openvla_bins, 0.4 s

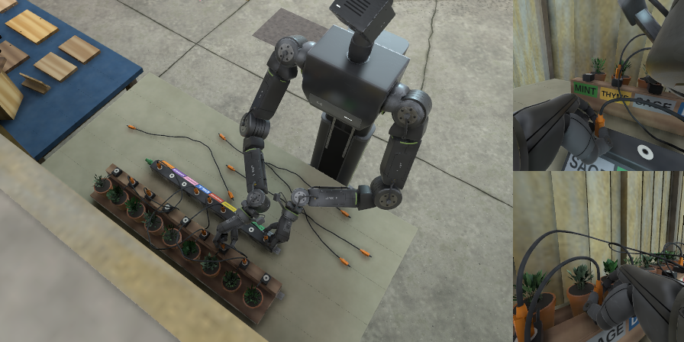R -111 265 1243, -18 97 16, -95 -12 -30, 0, tips 25 36 87, 15 51 92, 6 38 53, -8 36 47, -19 36 43. L 31 249 1324, -72 49 50, -10 -78 62, 1, tips 21 -30 90, 16 -49 91, 6 -38 53, -9 -37 47, -18 -35 43. Base. Camera 1314, 0 -50 -87

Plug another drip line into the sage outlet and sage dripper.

128 128 127 129 128 130 0 128 128 128 128 128 128 128 128 128 128 128 128 128 128 128 128 127 127 128 128 128 0 128 128 128 128 128 128 128 128 128 128 128 128 128 128 128 128 128 128
